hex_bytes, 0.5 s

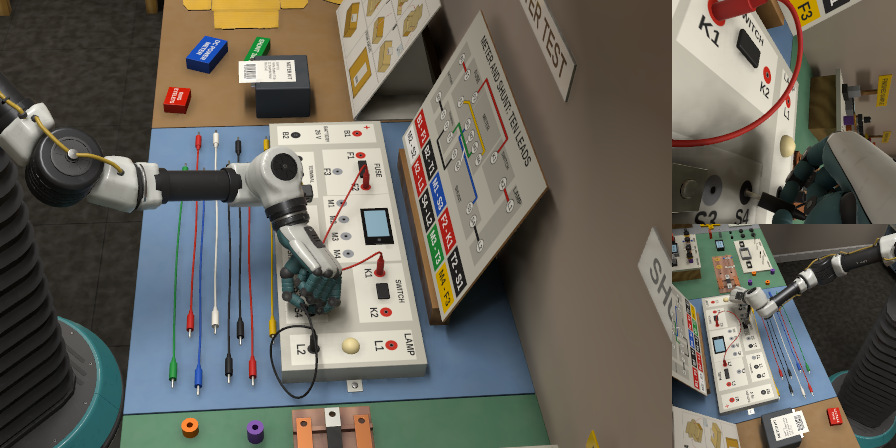R -14 1073 911, -25 78 -57, 90 -3 -44, 0, tips 18 35 106, 19 56 108, 7 45 63, -10 43 56, -22 42 51. Base. Camera 1131, 2 69 72, 100 -3 0

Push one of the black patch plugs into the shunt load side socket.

87D80077979473481FFFF80584B7D18097C27C7800800800800800800800800800800800800
